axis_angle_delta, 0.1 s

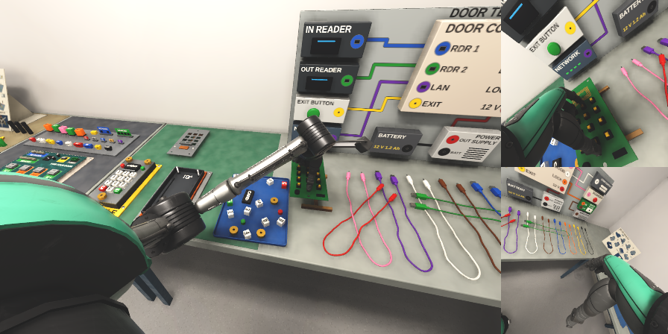R 289 -399 362, -1 1 -100, 94 -34 -1, 96, tips 15 -12 123, 21 106 124, 4 106 125, -13 107 122, -28 104 102. L 569 158 92, 1 -1 -100, -93 -38 0, 61, tips 15 7 125, 15 -95 126, 6 -45 63, -10 -41 57, -22 -41 51. Base. Camera 97 46 507, 64 43 -64, 54 -84 -3

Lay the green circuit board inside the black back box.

right position: 0.0 0.1 0.0; rotation: -0.93 -0.32 -0.16 0.1
left position: -3.0 4.6 0.4; rotation: 0.01 0.01 -1.00 0.5; gripper: 4.6; thumb: 0.0 -1.1 0.2; index: 0.1 1.2 0.1; middle: 0.0 0.0 0.0; ring: -0.1 -0.1 -0.1; little: 0.0 0.0 0.0
base: 0.0 0.0 0.0
